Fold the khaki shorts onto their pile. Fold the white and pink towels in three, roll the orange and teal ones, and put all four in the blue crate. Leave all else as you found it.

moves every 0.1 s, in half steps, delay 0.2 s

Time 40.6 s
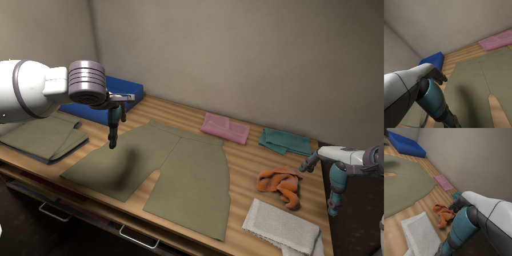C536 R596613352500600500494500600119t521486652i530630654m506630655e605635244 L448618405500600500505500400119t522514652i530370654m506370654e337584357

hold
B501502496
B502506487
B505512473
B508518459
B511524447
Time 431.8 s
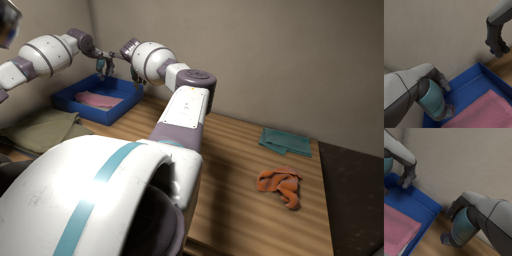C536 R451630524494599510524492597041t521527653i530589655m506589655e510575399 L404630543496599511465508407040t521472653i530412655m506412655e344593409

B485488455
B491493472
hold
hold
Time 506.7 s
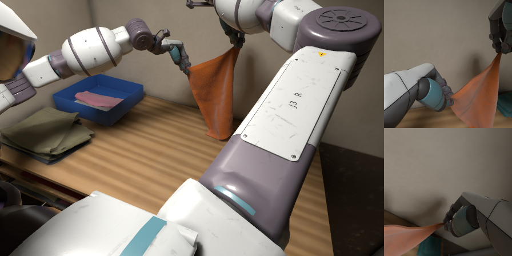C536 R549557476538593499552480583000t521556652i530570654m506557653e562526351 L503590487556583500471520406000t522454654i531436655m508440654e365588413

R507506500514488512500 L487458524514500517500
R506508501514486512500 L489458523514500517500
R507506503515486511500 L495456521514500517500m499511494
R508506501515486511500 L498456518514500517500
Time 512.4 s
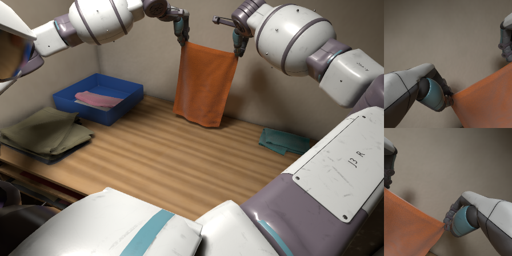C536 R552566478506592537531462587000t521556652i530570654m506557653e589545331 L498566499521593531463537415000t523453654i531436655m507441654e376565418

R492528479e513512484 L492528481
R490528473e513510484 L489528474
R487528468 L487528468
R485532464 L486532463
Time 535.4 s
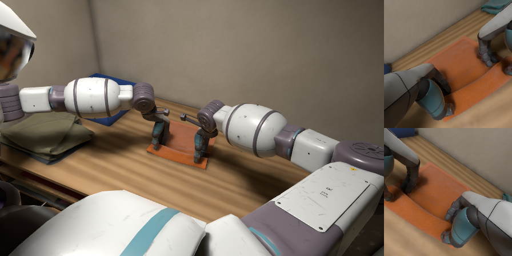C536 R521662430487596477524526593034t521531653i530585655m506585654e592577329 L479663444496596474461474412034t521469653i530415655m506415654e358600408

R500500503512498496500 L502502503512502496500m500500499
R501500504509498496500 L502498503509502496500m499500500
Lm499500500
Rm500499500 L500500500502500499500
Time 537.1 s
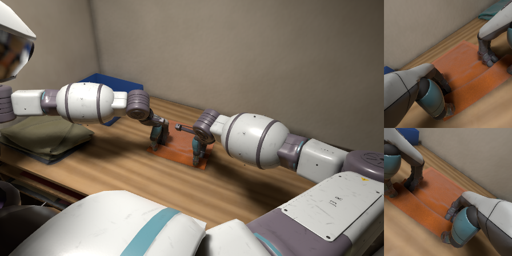C536 R520662426492599489523513596034t521531653i530585655m506586655e595579323 L479663443499599486458487410034t521469653i530415655m505414655e353601406

R497500495502498499500 L499500496
R498500497e501492502
R499502498500500500500
R500500500
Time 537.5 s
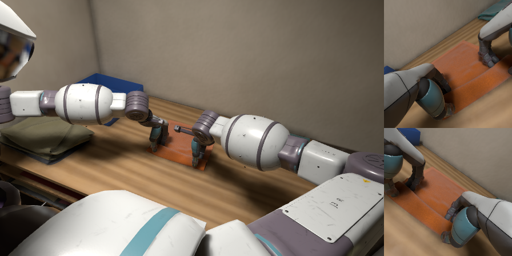C536 R519662425492599490523512597034t521531653i530585655m506586655e595579322 L478663442500599487458488410034t521469653i530415655m505414655e352601405

hold
hold
hold
R500500500502500499500i500498500m500499500 L500498500503502500500t500499501i500501500m500501500
R500496500505498497500t500501500i500499500 L500496500506502498500t500497500i500503499m500502499
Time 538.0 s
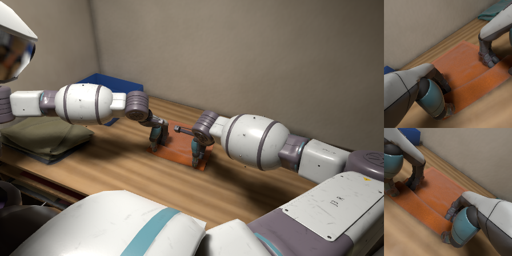C536 R519663425492599490523512597034t521531653i530585655m506586655e596578323 L478663442500599487458488410034t521469653i530415655m505414655e352601405

R499492498511498495500 L500492500510502497500t501492499i500507499m500504499
R499490496515498494500 L499488498515502494500t500499500i500501500m500501500
R500488493520498493500 L498484494521502492500t500502500i500498500m500499500
R497486490524498493500 L494486487523502491500i500496501e474502487
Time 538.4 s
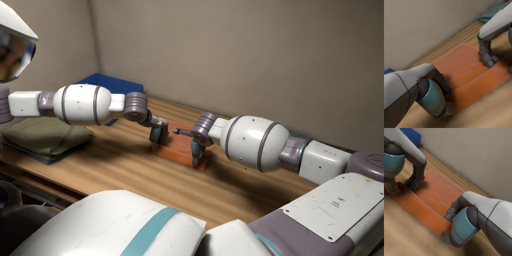C536 R519661425495600495522506597033t521531653i530584655m506585655e596578322 L478662442501600492457494410026t522465653i530419654m505417654e351601405

R494488485525498494500 L492488479522502489500e468504483
R492494479524500495500 L490494473522500489500e469512480
R493502476519500496500 L488502469517500490500
R492510474515500497500 L489508471514500492500
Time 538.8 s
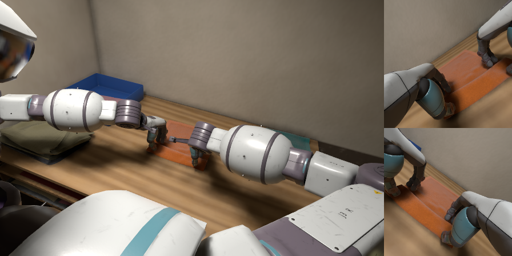C536 R519659423499599512521489597032t521532653i530584655m506585655e598581317 L478659440508599508456511411032t521468653i530415655m505415654e346602402

R494514482 L493514480
R496518491503500498500 L497518490
R499516498502500499500 L499516498500500500500
R499514498 L498512501
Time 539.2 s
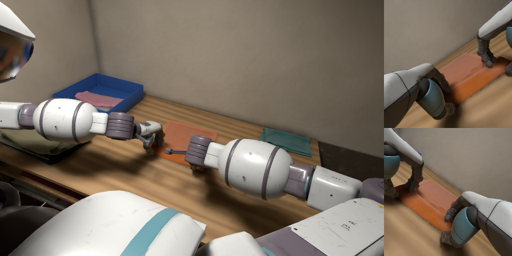C536 R517660419501598521521480596032t521532653i530584655m506585655e600586312 L476661435512598517457521412032t521469653i530416655m505415654e341606398

L499506498
L499502498
hold
hold
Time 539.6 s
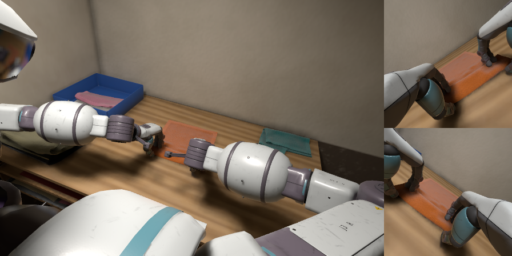C536 R517662419501598521521479596032t521532653i530584655m506585655e600587311 L476663435512598517457521412032t521469653i530416655m505415654e341607398

R501504502 L501504502
R501506504 L502508503
R500508503 L501508502
L500506500
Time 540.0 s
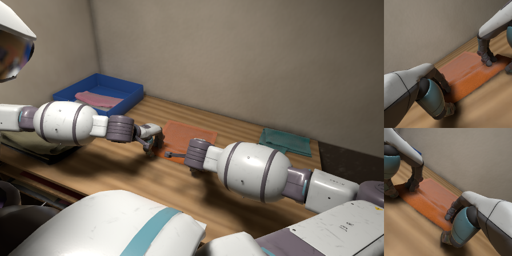C536 R517663419501598521521479596032t521532653i530584655m506585655e600587311 L476663435512598517457521412032t521469653i530416655m505415654e341607398

R502504499
Re501494502
Lm501500501
R501504502m500499500
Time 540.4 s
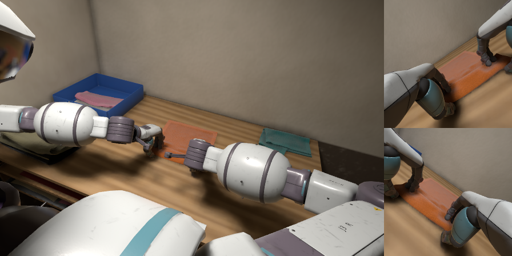C536 R517663419501598521520479596032t521532653i530584655m506585655e600588312 L476664435512598517457521412032t522468653i530416655m505415654e341607397

Ri500497500m500498500 Lt500499500i500503499m500501500
R502504503t500504501i500494500m500495500 L502502503t500496501i500507500m500505500
R503502505i500494500m500495500 Li500506500m500506500
R502502506t500505500i500493500m500495500 L502500506t500496500i500505500m500505500
R503502508t500506500i500493500m500495500 L503500508t500495500i500506500m500506500
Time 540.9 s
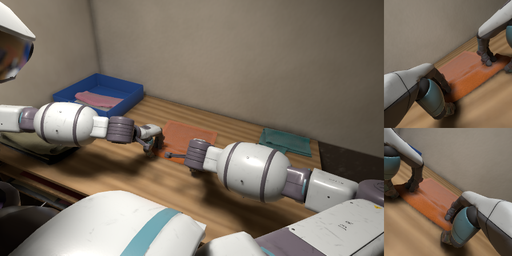C536 R517663419501598521520479596030t521532653i530582655m506583655e600587312 L476664435512598517457521412030t522467653i530418655m506416655e341607397

Rt500506500i500493500m500495500 L503500508t500494500i500506500m500506500
R503500505t500505500i500493499m500495500 L502500506i500506500m500505500
R503500505498500501500t500506500i500492499m500495500 L502500506t499495500i500507500m500506500
R503500508t500506500i500493500m500495500 L502500506498500501500t499494500i500507500m500506500
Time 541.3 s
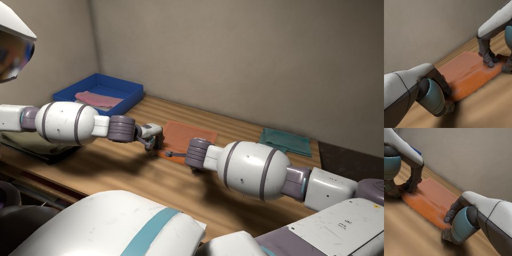C536 R518663420501598521520479596016t522539654i530574655m506577655e599587313 L476664436512598517457521412017t522462654i530425655m506424655e342607398

R503500508497500500500t500506500i500494500m500495500 L502498506t500494500i500507500m500506500
R503500508496500501500t499507499i500493499m500494499 L503498508498500501500t500494499i500508499m500506499
R505498507t499508499i500493499m500494500 L503498508497500502500t500493499i500508498m500506499e506488508
R506498508497502502500t499503499m500495500 L503498508494500502500t500493499m500506499
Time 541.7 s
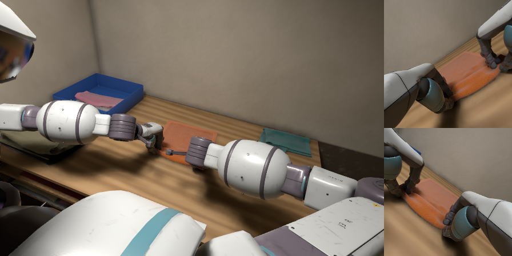C536 R518662422501598520520480596005t522544654i530568656m506571655e599586313 L477663437512598516457520412005t521456654i530432656m506430655e342607398

R505498507494500502500i500497499m500495500 L503498508t500497499i500503499m500505500
R502500506m500494500 L501500504497500502500m500506500
R500500503497500500500t500507498i500495498m500499499 L500498503497500502500t500492498i499505499m500502499
Rt500511497i499492497m500499498 Lt501486497i499508498m500502498
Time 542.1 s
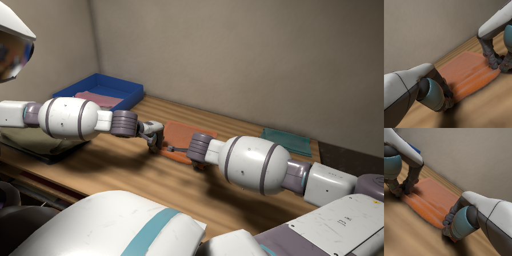C536 R519662423500598517521483596001t522544654i530565656m506566655e599585314 L477663438511598514457517412001t521456655i530434656m506434655e343605400

Rt501516495i499489496m500498497 Lt501482495i499511496m500503497
Rt501516495i499488496 Lt502482495
Rt501516495 Lt502481494i500511496m500505498
hold
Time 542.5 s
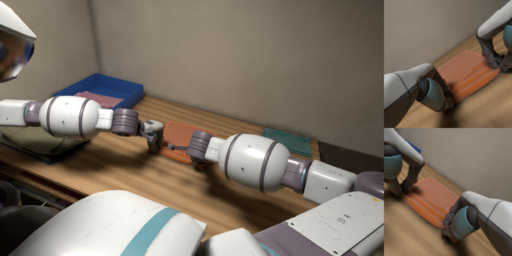C536 R519662423500599516521484597000t522545654i530565655m506564654e599584315 L477662439510599512456515411000t521456655i530436655m506435655e344605400

hold
Lm501504498
R501500502
R501498502498500501500 L501498502498500501500
R501496504494500502500 L502494503495500503500
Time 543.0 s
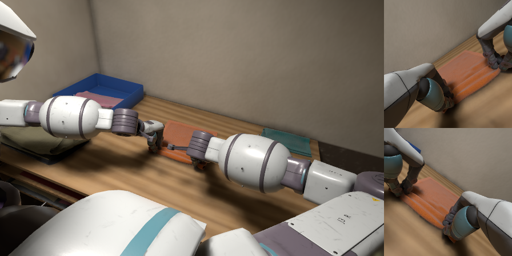C536 R519662423500599516521484597000t521546654i530565656m505563653e599584315 L477662439510599512456515411000t522457655i531437655m506437654e344605400

R503490508490500503500 L505488507491500504500
R504484512485500503500 L504484509487500506500
R505482514481500504500e495464523 L504482512484500509500
R505484514479500505500e491464526 L505482514481500508500
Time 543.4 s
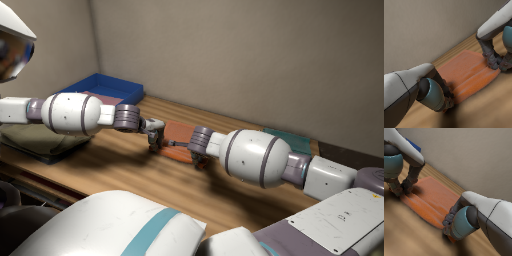C536 R519661423499599512521488597000t521547654i530565656m505563653e599583316 L478661439508599509456512411000t522457655i531437655m506437654e345603401

R507484517482502506500 L505484514479500508500
R506484518482502506500 L506486515480498507500
R506488518480502507500 L507488517480496507500
R507488520481504508500 L507488520480496507500
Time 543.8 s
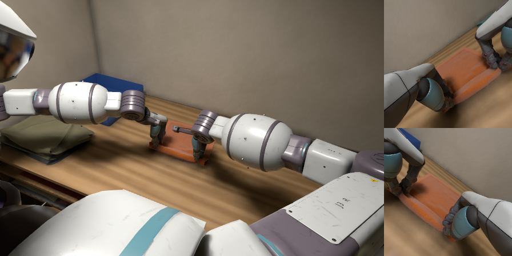C536 R520657426495600497522504598000t521547654i530565656m505563653e597576321 L478657442502600494456496410000t522457655i531437655m506437654e349599404

R508488521481504508500 L508490521482496506500
R508494521481504508500 L507496520482496506500e528486515
R508498521481504508500 L505500521480496507500
R508502521481504508500e482492527 L507500524480496507500
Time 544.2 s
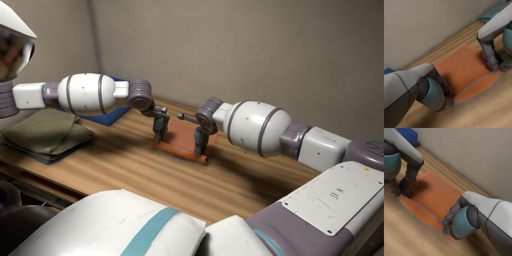C536 R521655429490598485523517596000t521547654i530565656m505563653e594573325 L480655445498598482459483410000t522457655i531437655m506437654e355597407

R509504523481504508500 L507506524482496506500
R509508523483504507500 L509506523481496504500
R508510521483504507500 L508510521481496504500
R509512520483504507500 L507510520482496506500
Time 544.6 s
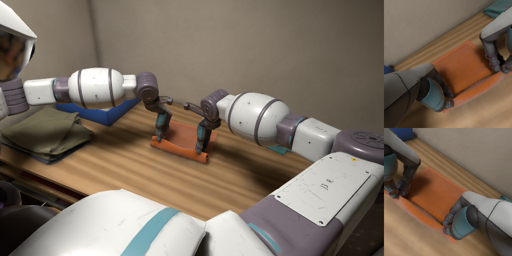C536 R522655434483594470524533591000t520547654i530564655m505563653e590572331 L481656449495594467463467413000t522457655i531438655m506437654e361595410

R509514520483504507500 L507512520482496506500
R507518517483506507500 L506516518482496506500
R506518515485504506500 L504518517483496504500
R505516514486504505500 L504518512488496504500
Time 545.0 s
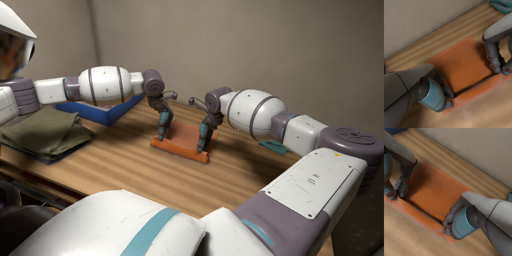C536 R524658437477588459525546585000t520547654i530564655m505563653e586575337 L482658453493588453467454418000t521457655i531438655m506437654e369596412

R501510509491502504500 L501512509492498503500
R502506503 L501508504
L500502500498500501500
hold
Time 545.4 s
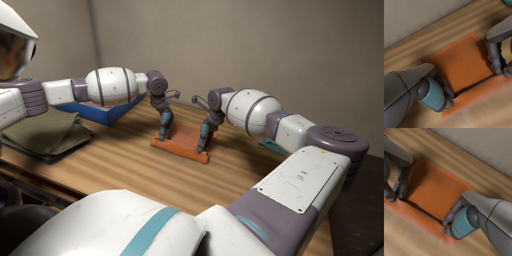C536 R524660439473584452525554580000t520547654i530564655m505563653e581578341 L483661455492584446470446421000t521457655i531438655m506437654e374598413

hold
hold
R499500498502500499500t502513496i499490496m501499500 L499500498502500499500t501481494i499507497m500502499
R498498497506500498500t502504498i499499499m500506501 L498498494506500498500t501490497i499498500m500495500
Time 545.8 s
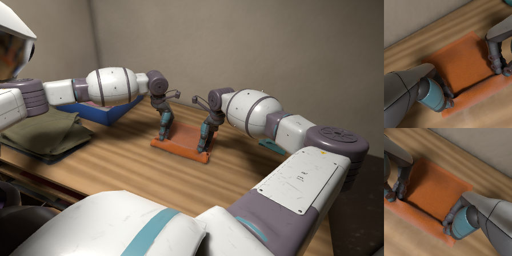C536 R525660439473584452525554580000t520547654i530564655m505563653e581578342 L483661455491583445470446422000t521457655i531438655m506437654e375598413

R498496497511498495500t501492499i499511500m500515501 L498498494512502496500t500503498i499486501m500485500
R499498498517496493500t501486500i500517500m500515500e514486488 L500498497518504494500t500508498i499481501m500482500
R500500500522494489500t502485501i500520501m500514501 L500500500524506493500t500510499i500480500m500484501
R501500502526494489500t500491500i500511499 L501500502529506492500i500487499m500492501e467494494
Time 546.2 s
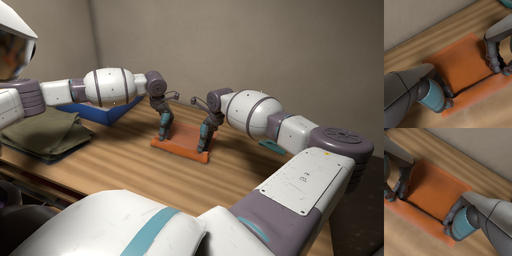C536 R524660439476587457525549584005t521545653i530569655m506572654e583577340 L483661454492587451468451419006t521457654i530432656m506429654e373598412

R498498501528494488500t500497500i500503499 L503500500529506492500t500503500i500496499
R500500503526494489500m500501500 L501498502527506493500
R500500503523494491500i500499500 L501502502523506494500
R501502504520496493500 L501502504520504493500
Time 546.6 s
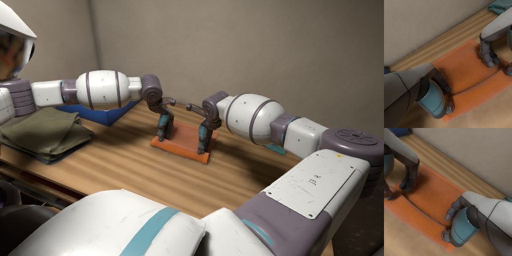C536 R525660440485595473525530592029t521533653i530583655m506582655e587575336 L483661456495595469462470412029t521466653i530417655m506417655e366597411

R503502505515498494500 L502502506518502494500
R501504504514498495500 L503502505514502495500
R501502504511498495500 L502502506512502496500
R502502503509498496500 L501502504509502496500
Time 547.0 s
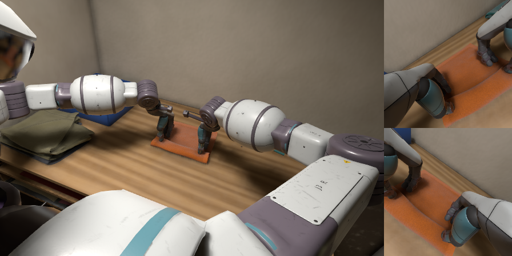C536 R525661442491599486523516596029t521533653i530582655m506582654e589576332 L484661457498599483459484410028t521466653i530417655m506417655e362598409

L501502502506502498500
R500502500504500499500
R500500500
hold
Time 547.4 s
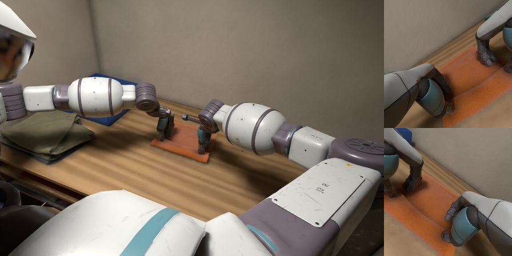C536 R526661443493599491523510597029t521533653i530582655m506582654e590576331 L484661458500599489458490410028t521466653i530417655m506417655e360599409

hold
hold
Rt500498500i500503500m500503500 L500494500504500499500t500503500i500497500m500498500
L500488500508502497500
Rt500498500 L500480500515502494500
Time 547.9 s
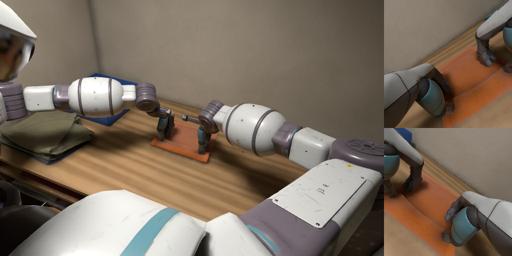C536 R526661443493599492523509597029t521533653i530582655m506582654e590577330 L484661458500599489457490410028t521466653i530417655m506417655e360599409

L498478497519502492500
L495482486519502492500
L491490480519500492500e469502488
R500496500503498498500 L489494471517500493500
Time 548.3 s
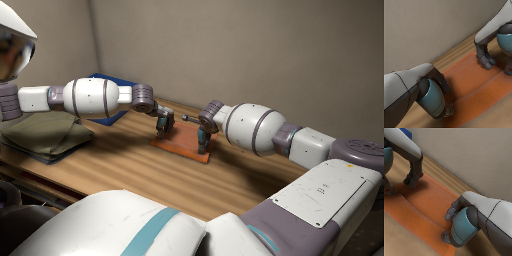C536 R526661443493599492523509597034t521531653i530585655m506585654e590577330 L484658458504600499456500410033t521469653i530415655m506415655e357599408

R500488500508498497500 L489498466514500492500
R499482498514498495500 L488504462514500492500
R498478497518498494500e513496484 L486508463514500492500
R495484486520498493500e515500477 L487512468513500494500
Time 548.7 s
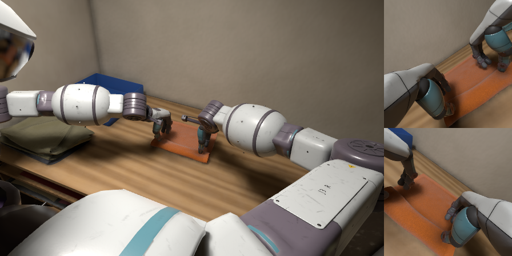C536 R526659443494600496522505597034t521531653i530585655m506585654e591576330 L482656452510599512457515411034t521469653i530415655m506415655e350601404

R493490476518500494500e518508470 L490518475509500496500
R489496466517500496500e519514467 L495524486506500498500
R488500462517500496500e519518467 L498528494
R488506459517500496500e516522467 L500524500
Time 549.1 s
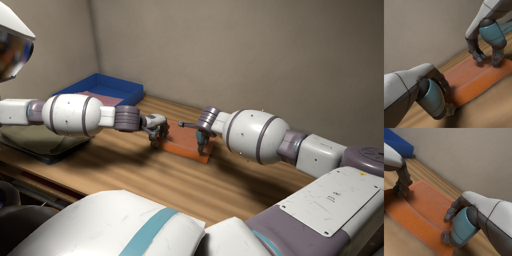C536 R524656440499600510521491597034t521531653i530585655m506585654e594577325 L480659446514597521457525413034t521469653i530415655m506415655e345605401

R488508462515500497500 L500516500
R489512466513500498500
R490518473510500497500
R494522485
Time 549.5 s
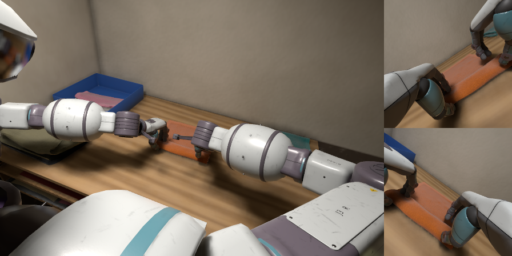C536 R522656433501598521521479596034t521531653i530585655m506585654e598581318 L480663446514597521457525413034t521469653i530415655m506415655e345607399

R497524495
R497524500
R500516500
R500508500
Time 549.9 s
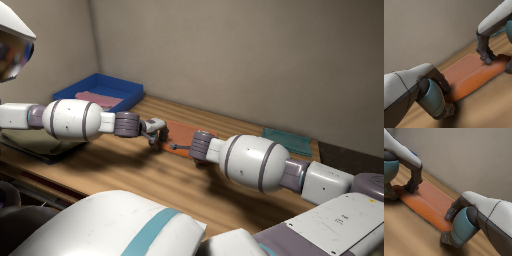C536 R521660430502597525520475595034t521531653i530585655m506585654e598586315 L480663446514597521457525413034t521469653i530415655m506415655e345607399

L500500500
hold
hold
L501502502
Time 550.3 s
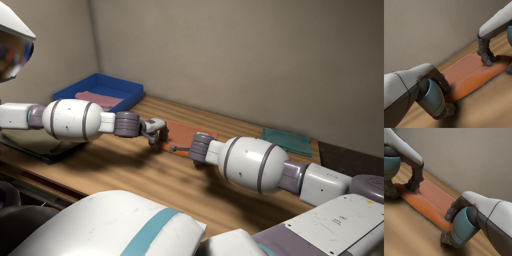C536 R521662430502597525520475595034t521531653i530585655m506585654e598587315 L480663446514597521457525413034t521469653i530414655m506415655e345607399

R501504502 L500504500
hold
hold
hold
R501502502t500504500i500496500m500497500 L502500503t500496500i500504500m500504500
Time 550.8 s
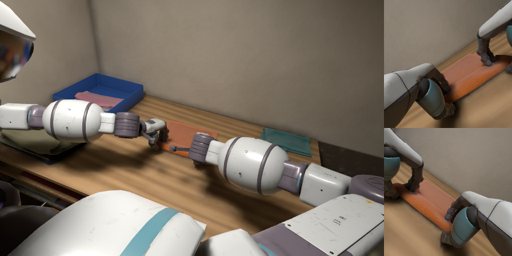C536 R521663430502597525520475595034t521531653i530585655m506585654e598587315 L480664446514597521457525413034t521469653i530414655m506415655e345607399

R502502503t500505500i500495500m500495500 L503500505t500495500i500505500m500506500
R503500505t500505500i500495500e500494503 L502500506t500495500i500505500
R503500505t500504500i500494500m500495500e501492504 L502498506t500496500i500505500m500506500
R502498506t500504500i500495500m500495500 L502498506t500496500i500505500m500506500
R502498506t500504500i500494500 L502500506498500501500i500505500m500506500
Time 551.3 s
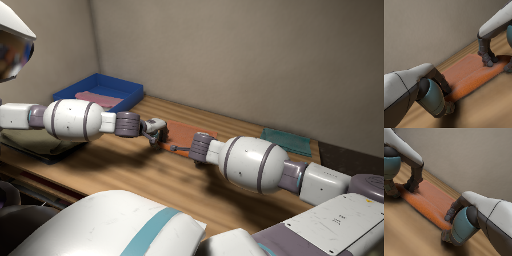C536 R521663431502597525520475595024t521536653i530580655m506581654e598587316 L480663447514597521457525413024t521464653i530419655m506420655e345607399

R503496508498500501500t500504500i500494500m500495500 L503496508t500496500i500506500m500506499
R503498508t500505500i500494500m500495500 L503498508498500501500t500496500i500506500m500506499
R503498508497500500500t500505500i500493500m500495500 L502500506497500502500t500495500i500506500m500506500
R503498508496500501500t500506500i500493500m500495500 L503498508496500501500t500495500i500506500m500505500
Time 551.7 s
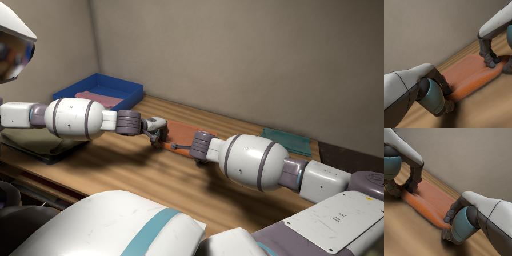C536 R522662432502597524520476595017t522539653i530575655m506576654e598586316 L480663448514597520457524413016t522462653i530424655m506426655e346607400

R503498508t500502499i500492499m500494499 L503498508496500501500t500494500i500507500m500505500
R503498508496500501500i500491499m500494499 L502498506497500502500t499493499i500508499m500506499
R503498505496500501500i500491498m500493499 L502498506497500502500t499498499i500509499m500506499
R502498503496500501500 L501498504497500502500i500506499m500507499e505488507
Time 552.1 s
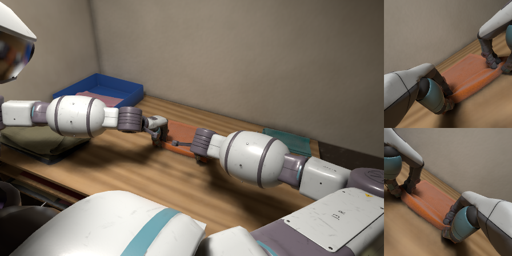C536 R522661433501597522520478595010t522540654i530569656m506572655e597585318 L481662449513598518457522412008t522459654i530430656m506432655e347606401

Rm500494499 Lt500492498i500506498m500502499
Rt499504499i500498499m500493499 L500500503498500501500t500485497i499507497m500502498
Lt501479495i499508496m501503497
Rt499506499i499497499m500498499 L500500500
